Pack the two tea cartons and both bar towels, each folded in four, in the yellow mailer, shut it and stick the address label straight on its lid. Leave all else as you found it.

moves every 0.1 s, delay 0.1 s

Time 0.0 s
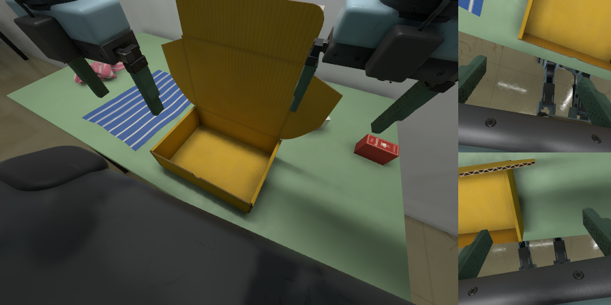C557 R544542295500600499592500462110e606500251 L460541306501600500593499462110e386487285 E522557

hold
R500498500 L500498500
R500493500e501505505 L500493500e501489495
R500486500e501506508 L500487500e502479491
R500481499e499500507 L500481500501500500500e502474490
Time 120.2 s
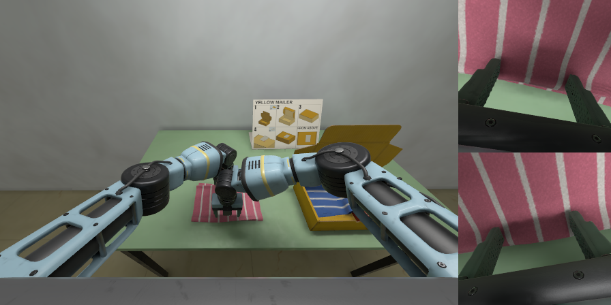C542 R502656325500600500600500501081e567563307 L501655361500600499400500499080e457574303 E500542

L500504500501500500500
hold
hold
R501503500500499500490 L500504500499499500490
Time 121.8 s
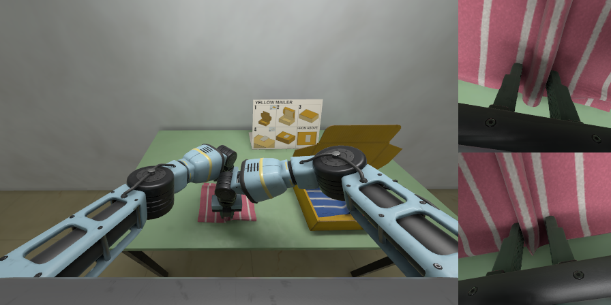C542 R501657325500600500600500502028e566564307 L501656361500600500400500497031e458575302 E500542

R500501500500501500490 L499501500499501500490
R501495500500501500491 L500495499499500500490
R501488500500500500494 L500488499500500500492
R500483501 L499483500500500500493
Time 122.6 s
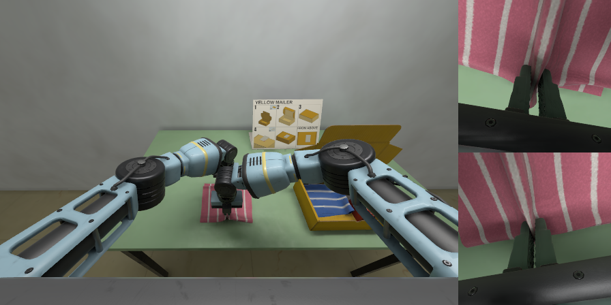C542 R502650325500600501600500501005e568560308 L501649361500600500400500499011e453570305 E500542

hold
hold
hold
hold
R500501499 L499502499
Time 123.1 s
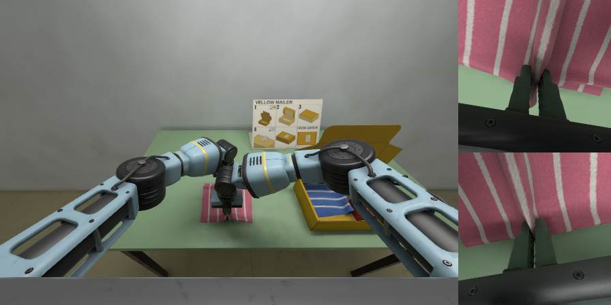C542 R502650325500600500600500501005e568560308 L501649361500600500400500499011e454570305 E500542

hold
hold
hold
R500477500e504483503 L501478500
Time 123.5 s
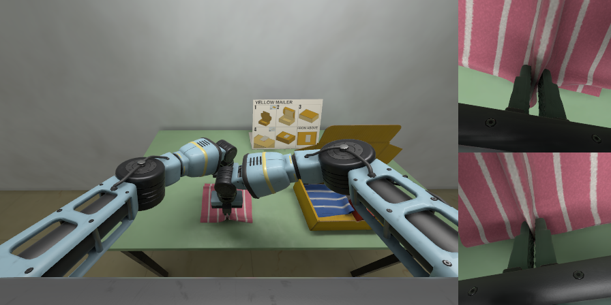C542 R502651325500600500600500501005e568560308 L501650361500600500400500499011e453570305 E500542

R500454500e508469504 L501456500
R500444500e510464502 L499445500501499500500
R501450498500498499500e508469501 L499451496500498499500
R503456498501494498500e507472500 L499458493501495498500
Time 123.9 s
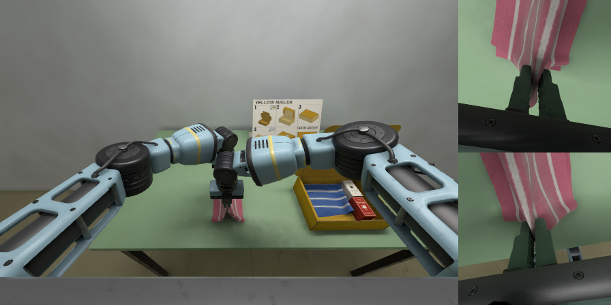C542 R502635325500600501600500501005e571550309 L501634361500600501400500498011e447561308 E500542

R505464498502490497500e506476499 L497466490502490498500
R507473497504485496500e504479499 L495474485504484496500
R510482496505481494500e504482499 L494482479505480494500
R511486495506478494500e504484498 L493486476505478494500
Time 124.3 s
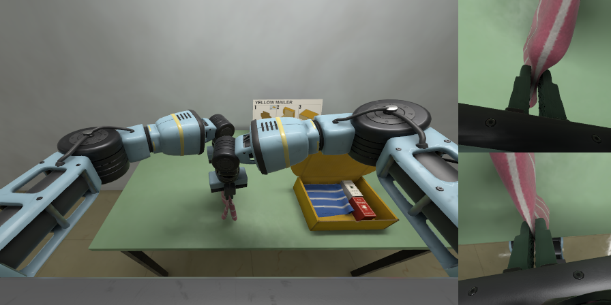C542 R504618323504600506598495520005e574538309 L499618355505600506402506480011e435552309 E500542

R511487496506477493500e504483497 L493487476505477494500
R512489496506476493500e504484497 L493488476506477494500
R511490495506477493500 L492490475506477494500
R511488495506477493500 L492489476506476493500
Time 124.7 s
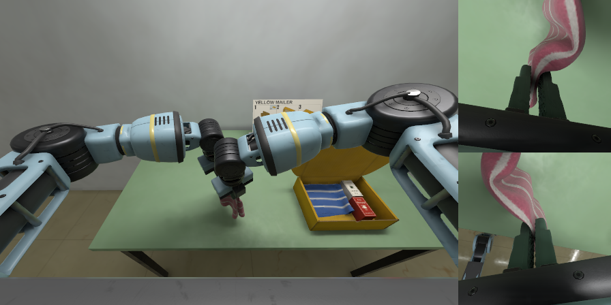C542 R509612322510598518584482551005e576531308 L496612345510598518416518449011e420549307 E500542

R511487495506477493500 L492488476506476493500
R511488496506477494500 L492488476506476494500
R510488496507476494500 L492488476506476494500
R510488495507476493500e507482494 L492488476505476494500
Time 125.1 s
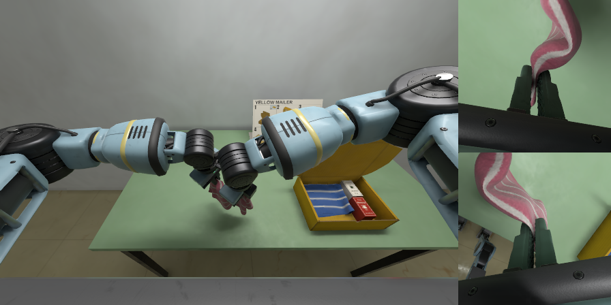C542 R514607320511595531559469575005e579525306 L492607334511594532441532426009e411547304 E500542

R510488495506477493500e508481493 L491488476505476494500
R509488496506477493500 L490488476506476494500
R509488496506477494500 L490488476506476494500
R510488495506477494500 L491488476506476494500
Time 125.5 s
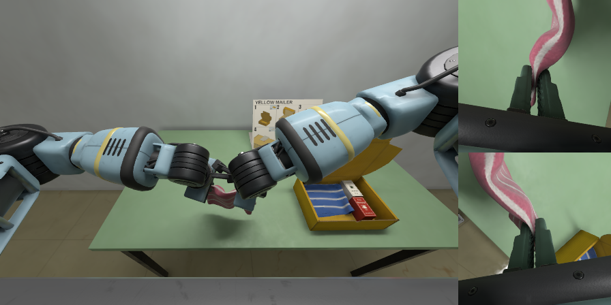C542 R518602318507591542530458586005e583518303 L489602325507590542470542415009e407547303 E500542

R509488495506479494500 L492489478506478494500
R505492497504487496500 L494493486504486497500
R502498499
hold
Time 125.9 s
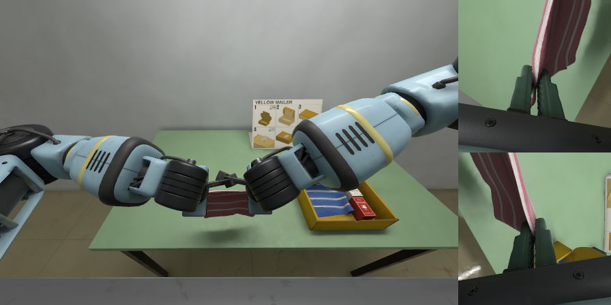C542 R521597316500587550501450587005e588513300 L485597316501586551500551414009e409547304 E500542

hold
hold
hold
hold
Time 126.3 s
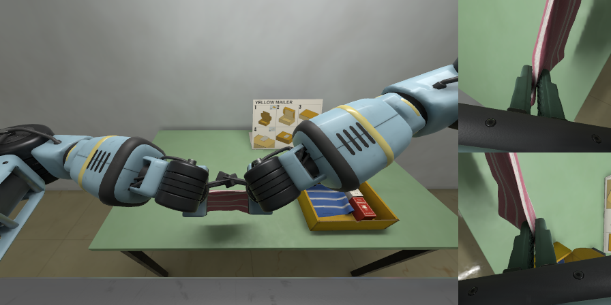C542 R521597316500587550500450587005e588513300 L485597316501586551500551414009e409547304 E500542

B500499500
B500497500
B499494500
B499491500
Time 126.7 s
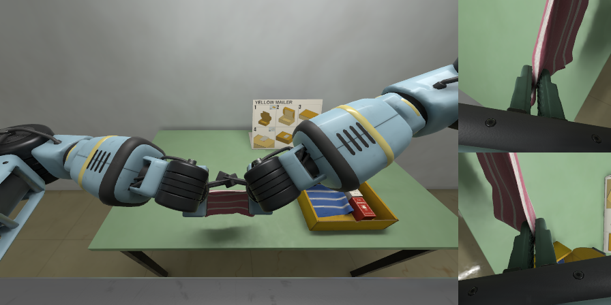C542 R521597316500587550500450587005e588513300 L486597316501586551500551414009e409547304 E500542

B498488500
B498485500
B498483500
B497480500
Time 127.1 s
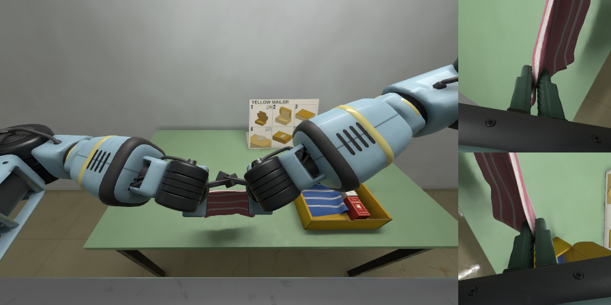C542 R521597316500587550500450587005e588513300 L485597316501586551500551414009e409547304 E500542

B497478501
B497476501
B496473500
B496471500
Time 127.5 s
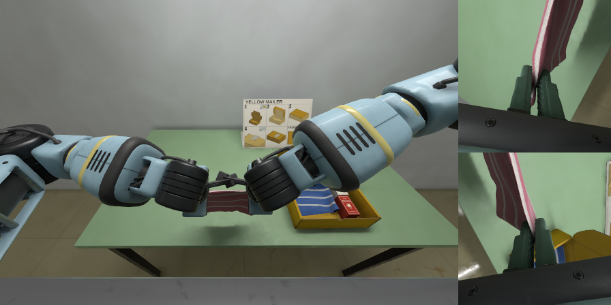C542 R521597316500587550500450587005e587513300 L485597316501586551500551414009e408547304 E500542

B496469500
B496468500
B495466501
B495465501
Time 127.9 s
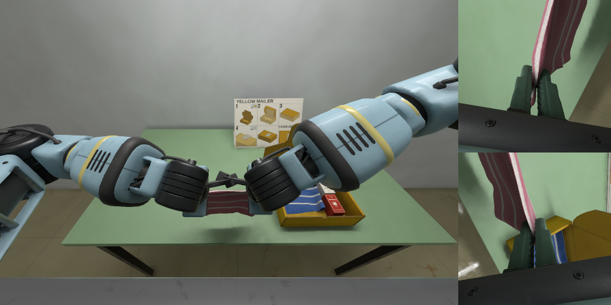C542 R521597316500587550500450587005e588513300 L485597316501586551500551414009e409547304 E500542

B495463500
B495462500
B495462501
B495461501
